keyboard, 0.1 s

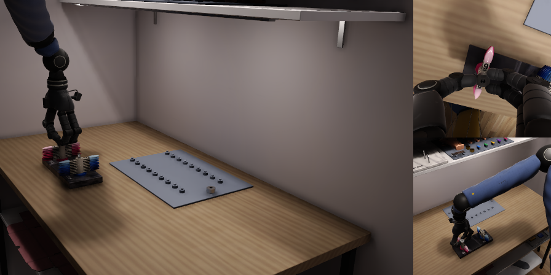R -449 456 1401, 0 100 0, 77 0 -64, 15, tips 0 -21 158, 15 17 159, -15 17 159. Base. Camera 534, 1 29 96, 100 -3 0

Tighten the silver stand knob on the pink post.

> e10 x15 thumb 0 1 0 index 0 -1 0
